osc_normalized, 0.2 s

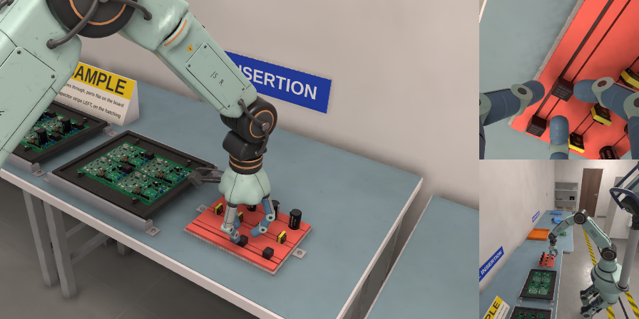R 473 -170 54, 0 0 -100, 100 0 0, 31, tips 0 -23 146, 20 11 146, -21 12 146. Base. Camera -161 -540 682, 72 44 -54, 54 -84 4

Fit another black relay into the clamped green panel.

[0.006, 0.000, -0.008, 0.002, 0.001, -0.005, 0.57, 0.000, 0.000, 0.000, 0.000, 0.000, 0.000, 0.000, 0.000, 0.000, 0.000, 0.000, 0.000]
